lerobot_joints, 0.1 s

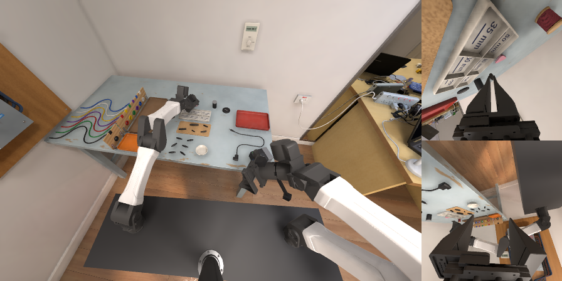R joints 29 -33 143 31 61 -16, 234 -120 172, 25 70 -67, -85 49 19, 75. L joints 9 72 37 18 80 -40, 750 187 63, 75 -30 -59, 61 66 44, 7. Camera 26 5 716, 58 4 -82, 7 -100 0
{"right_j1.pos": 29.2, "right_j2.pos": -33.3, "right_j3.pos": 142.9, "right_j4.pos": 30.7, "right_j5.pos": 60.9, "right_j6.pos": -15.8, "right_grip.pos": 100, "left_j1.pos": 9.2, "left_j2.pos": 72.1, "left_j3.pos": 37.0, "left_j4.pos": 18.1, "left_j5.pos": 80.1, "left_j6.pos": -40.3, "left_grip.pos": 10}

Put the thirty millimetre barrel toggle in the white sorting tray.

{"right_j1.pos": 29.2, "right_j2.pos": -33.3, "right_j3.pos": 142.9, "right_j4.pos": 30.7, "right_j5.pos": 60.9, "right_j6.pos": -15.8, "right_grip.pos": 100, "left_j1.pos": 9.2, "left_j2.pos": 74.1, "left_j3.pos": 33.9, "left_j4.pos": 18.6, "left_j5.pos": 80.1, "left_j6.pos": -39.6, "left_grip.pos": 3}
